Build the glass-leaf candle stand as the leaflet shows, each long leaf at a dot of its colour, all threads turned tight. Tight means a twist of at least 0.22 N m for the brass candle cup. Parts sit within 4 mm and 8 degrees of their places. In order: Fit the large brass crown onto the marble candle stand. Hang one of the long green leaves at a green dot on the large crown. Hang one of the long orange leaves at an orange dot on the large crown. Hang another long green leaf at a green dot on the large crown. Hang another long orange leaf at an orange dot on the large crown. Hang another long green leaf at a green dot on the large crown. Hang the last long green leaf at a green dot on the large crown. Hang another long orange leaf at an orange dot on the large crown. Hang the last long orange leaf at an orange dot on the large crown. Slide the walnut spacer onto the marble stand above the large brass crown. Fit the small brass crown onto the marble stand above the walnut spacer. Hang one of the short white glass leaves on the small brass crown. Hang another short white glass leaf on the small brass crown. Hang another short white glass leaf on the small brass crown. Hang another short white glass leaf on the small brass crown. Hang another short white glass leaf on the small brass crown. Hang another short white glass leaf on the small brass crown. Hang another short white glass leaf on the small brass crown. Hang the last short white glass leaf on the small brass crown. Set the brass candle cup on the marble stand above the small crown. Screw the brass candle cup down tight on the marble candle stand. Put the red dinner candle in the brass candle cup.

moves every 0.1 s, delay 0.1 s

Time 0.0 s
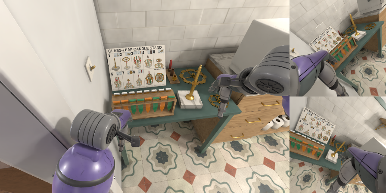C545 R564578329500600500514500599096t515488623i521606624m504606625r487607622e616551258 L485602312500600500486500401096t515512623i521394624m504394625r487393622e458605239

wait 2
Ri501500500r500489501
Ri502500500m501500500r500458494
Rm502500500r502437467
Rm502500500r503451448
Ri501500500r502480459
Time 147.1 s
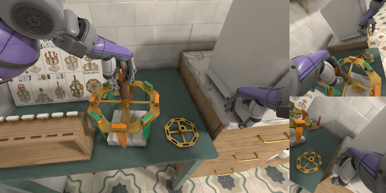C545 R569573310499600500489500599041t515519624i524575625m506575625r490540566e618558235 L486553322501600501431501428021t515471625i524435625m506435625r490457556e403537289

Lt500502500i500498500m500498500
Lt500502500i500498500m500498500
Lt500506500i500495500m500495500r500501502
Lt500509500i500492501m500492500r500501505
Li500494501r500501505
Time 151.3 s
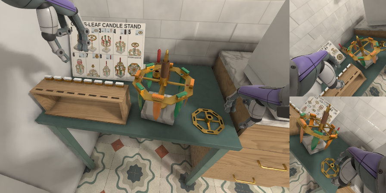C546 R569573310499600500489500599041t515519624i524575625m506575625r490540566e618558235 L460531325500600500462500408041t515481625i524425625m506425626r490459566e393525279

hold
hold
hold
R500503504500498500500t500498500i500502500m500503500
R500506507500496500500
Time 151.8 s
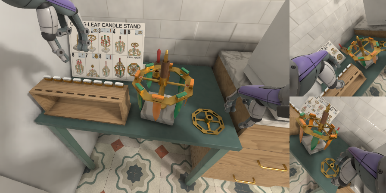C545 R569574310499600500488500599042t515518624i524575625m506575625r490540566e618558236 L460531325500600500462500408041t515481625i524425625m506425626r490459566e393525280

R500510514500493500500i500502500m500502500
R500514520500489500500
R500519525500486500500
R500522529500484500500
R500523530501484500500
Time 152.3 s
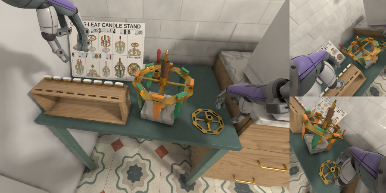C545 R569582322500600499467500594045t515517624i524577625m506577625r490540566e614562241 L460531325500600500462500408041t515481625i524425625m506425626r490459566e393525280

R500524528501485500500
R500525523501487499500
R500525517501490499500
R500524510500494500500
R500520504
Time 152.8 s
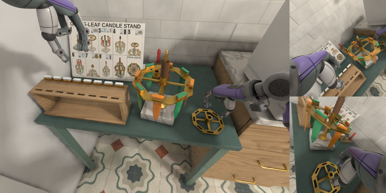C545 R569595333500600500447500585045t515517624i524577625m506577625r490540566e609567247 L460531325500600500462500408041t515481625i524425625m506425626r490459566e393525280

R500515502
R500510501501500500500
hold
hold
R500500500
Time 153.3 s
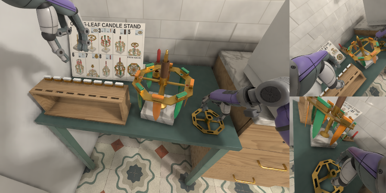C545 R569600333500600500447500585045t515517624i524577625m506577625r490540566e608568246 L460531325500600500462500408041t515481625i524425625m506425626r490459566e393525280

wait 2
R500502500
R500506500
R500511499
R501514499
R501514500
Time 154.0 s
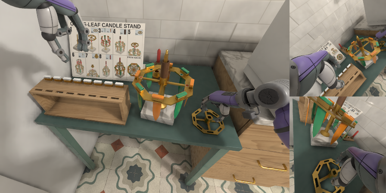C545 R569604333500600500447500585045t515517624i524577625m506577625r490540566e607570245 L460531325500600500462500408041t515481625i524425625m506425626r490459566e393525280

R500511500
R500507499
R500504500
hold
hold
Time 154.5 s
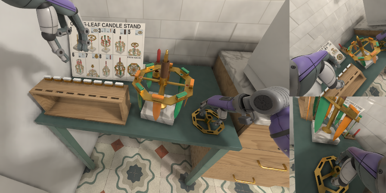C545 R569608333500600500447500585045t515517624i524577625m506577625r490540566e607571244 L460531325500600500462500408041t515481625i524425625m506425626r490459566e393525280

hold
R500501499499500500500t500505500i500495500m500495500
R500502500
Rt500505500i500495500m500495500
R500500500t500504500i500495500m500495500
Rt500504500i500495500m500495500
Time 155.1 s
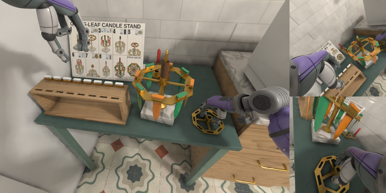C545 R569608333500600499447500585033t515522624i524571625m506571625r490540566e607571245 L460531325500600500462500408041t515481625i524425625m506425626r490459566e393525280

Rt500504500i500495500m500495500
Rt500504500i500495500m500495500
Rt500504500i500495500m500495500
Rt500504500i500495500m500495500
Rt500503499i499498499m500498499
Rt501511497i499495498m500495497r500500498
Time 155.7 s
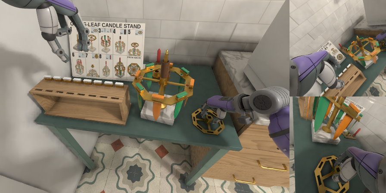C545 R569608333500600499447500585022t515527624i524564625m506564625r490540566e607571245 L460531325500600500462500408041t515481625i524425625m506425626r490459566e393525280

Rt502519494i498492497m500492496r500500497
Rt502519494i499491497m500491496r500500497
Rt502519494i499490497m499490496r500500497
R500497500r500500497
R500494500r500500497
R500484501t501519494r500501497
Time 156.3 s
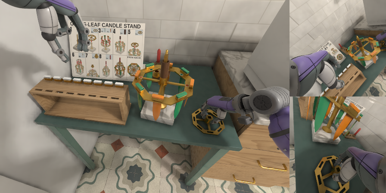C545 R569608333500600499447501585020t515529624i524563625m505564625r490540560e607571245 L460531325500600500462500408041t515481625i524425625m506425626r490459566e393525280

R500474501
R499461501r500501497
R498453501500501500500
R498447501500502500500
R497447501500502500500r500501499
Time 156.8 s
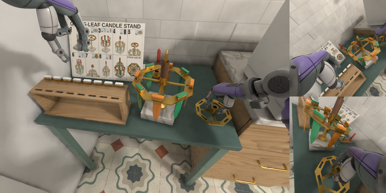C545 R569584333500600500449500586020t515529624i524563625m505564625r490542556e609564250 L460531325500600500462500408041t515481625i524425625m506425626r490459566e393525280

R497445501500502500500
R496447501500502500500
R493447503500502500500
R488450504500502500500
R480453507500502500500
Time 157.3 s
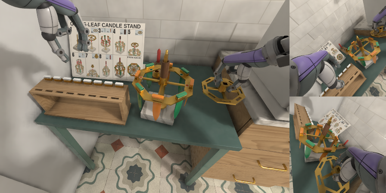C545 R565559335500600500452500588020t515529624i524563625m505564625r490543556e608553262 L460531325500600500462500408041t515481625i524425625m506425626r490459566e393525280

R472458509500502500500
R467462510500502500500
R464462511500502500500
R462466512500502500500
R460469512500502500500e478468524
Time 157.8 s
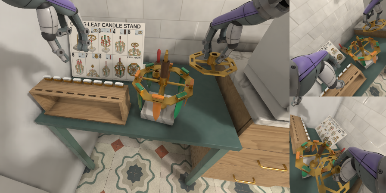C545 R547538340500600499455501589020t515529624i524563625m505564625r490543556e595541280 L460531325500600500462500408041t515481625i524425625m506425626r490459566e393525280

R456475513500502500500e476469522
R456482513501502500500e471479520
R456490513501502500500e468488518
R460497512501502500500e470491515
R471503509e480497509
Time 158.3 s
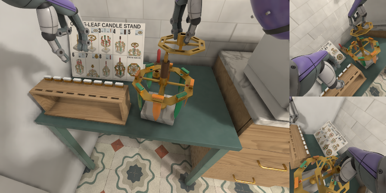C545 R524530347500600499459501591020t515529624i524563625m505564625r490543556e579529290 L460531325500600500462500408041t515481625i524425625m506425626r490459566e393525280

R483504505e490499504
R493505502500501501500e496503501
R498504500
R500502500
hold
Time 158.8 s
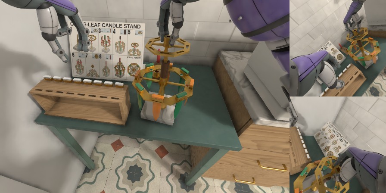C545 R519533348500600499460501592020t515529624i524563625m505564625r490543556e576530291 L460531325500600500462500408041t515481625i524425625m506425626r490459566e393525280

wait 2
R500499499
R500500499
R500502499501499500500
R499502499
R499503499500500501500
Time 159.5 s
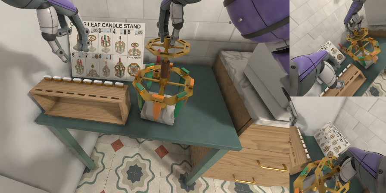C545 R519534348500600500459500591020t515529624i524563625m505564625r490543556e577531291 L460531325500600500462500408041t515481625i524425625m506425626r490459566e393525280

R500504499
R500505499
R500505499
R500504500
R500502500
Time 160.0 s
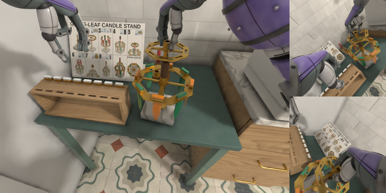C545 R519537348499600500459500591020t515529624i524563625m505564625r490543556e577534290 L460531325500600500462500408041t515481625i524425625m506425626r490459566e393525280

hold
hold
R500499500
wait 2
R500500500500499500500
hold
R501501500i497490497m501491497
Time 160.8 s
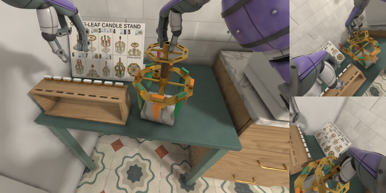C545 R519537348499600500458500591020t515529624i524563625m505564625r490543556e578534290 L460531325500600500462500408041t515481625i524425625m506425626r490459566e393525280

R501502500
R500504500
R500505500
R500506500
R500506500
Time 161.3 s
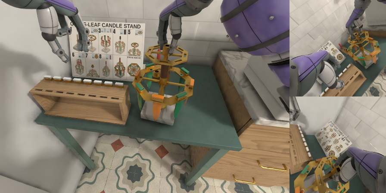C545 R519540348499600500458500591020t515529624i523563625m507564625r490543556e578536290 L460531325500600500462500408041t515481625i524425625m506425626r490459566e393525280

R500506500
R500507500
R500507500
R500506500
R500504500
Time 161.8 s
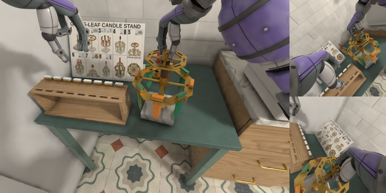C545 R519544348499600500458500591020t515529624i523563625m507564625r490543556e579539289 L460531325500600500462500408041t515481625i524425625m506425626r490459566e393525280

R500502500
R500501500
hold
hold
R500500500t502514496i499492498m500493497
